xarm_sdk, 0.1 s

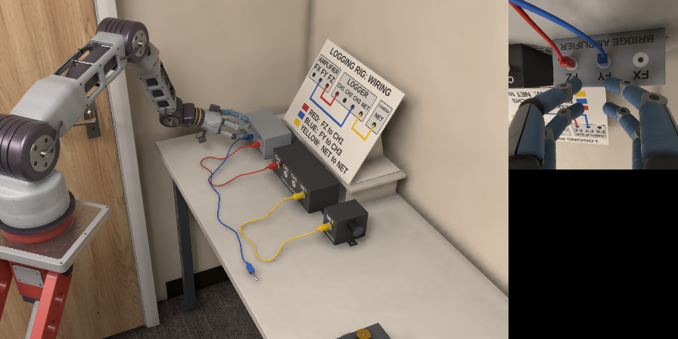R 924 -249 98, 49 -79 -36, 85 53 1, 26, tips 19 -21 147, 18 21 147, -18 20 146, -18 -20 147. Base. Camera -672 -778 1098, 78 24 -57, 30 -96 0
arm.set_servo_cartesian([923.5, -249.2, 97.9, 178.8, 68.9, 120.6])
arm.set_gripper_position(174)
arm.move_thumb(18.5, -20.7, 147.0)
arm.move_index(18.4, 21.1, 146.6)
arm.move_middle(-18.4, 20.2, 146.5)
arm.move_ring(-18.4, -20.2, 146.6)
base.move(0.0, 0.0, 0.0)

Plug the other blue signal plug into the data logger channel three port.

arm.set_servo_cartesian([875.4, -264.5, 104.7, 178.5, 65.5, 111.4])
arm.set_gripper_position(172)
arm.move_thumb(18.5, -20.9, 147.2)
arm.move_index(18.4, 20.6, 146.5)
arm.move_middle(-18.4, 20.0, 146.5)
arm.move_ring(-18.4, -20.5, 146.7)
